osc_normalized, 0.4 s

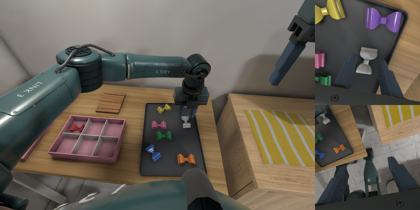R 374 -182 330, 0 0 -100, 0 -100 0, 68. L 507 -10 42, 0 1 -100, 24 -97 -1, 36. Base. Head 12 46. Camera 108 17 494, 68 15 -72, 21 -98 0

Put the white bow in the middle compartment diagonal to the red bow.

[0.000, 0.000, 0.000, 0.000, 0.000, 0.000, -0.23, 0.032, 0.013, -0.128, 0.000, -0.001, 0.021, 0.33, 0.000, 0.000, 0.000, 0.000, 0.000]
